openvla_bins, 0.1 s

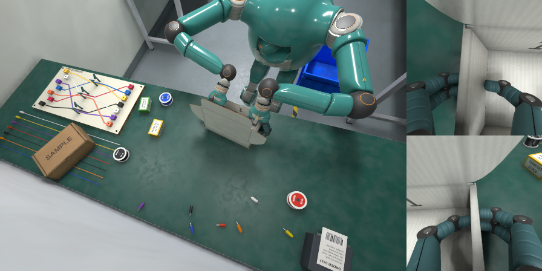R 27 -72 901, -35 86 38, -85 -46 27, 4, tips 0 -10 129, 12 11 131, -12 11 131. L 227 -7 851, -6 72 70, -86 -39 33, 30, tips 0 24 129, 12 -23 130, -12 -23 130. Base. Camera 824, -12 -39 -91

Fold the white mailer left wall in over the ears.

128 128 128 128 128 128 0 128 128 128 128 128 128 128 128 128 126 133 126 111 121 133 37 128 127 127 128 129 127 128 129 127 128 128 128
